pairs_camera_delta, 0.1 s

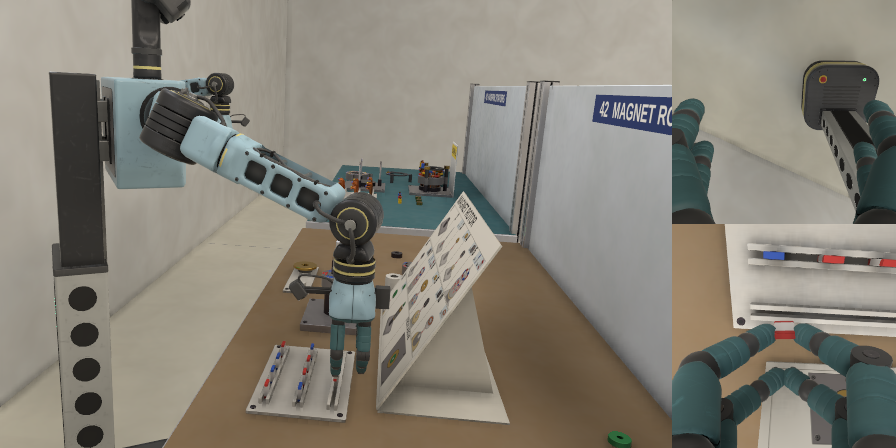R 19 207 864, -5 97 23, 2 -23 97, 10, tips 19 -12 130, 19 14 131, -19 6 127, -19 -6 127. L -354 -200 1788, -5 97 23, 43 23 -87, 112, tips 19 66 131, 19 -66 131, -19 -66 131, -19 66 131. Base. Camera 1314, 5 -97 -23

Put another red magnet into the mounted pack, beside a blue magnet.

R: position x=+2 y=-47 z=+40 rotation rx=+0.4 ry=-8.3 rz=-1.9 grip=-10 thumb thumb_x=+0 thumb_y=+14 thumb_z=-6 index index_x=+0 index_y=-23 index_z=-11 middle middle_x=+0 middle_y=-12 middle_z=-7 ring ring_x=+0 ring_y=+12 ring_z=-7 | L: position x=+0 y=+0 z=+0 | base forward=+0 left=+0 turn_left=+0.0
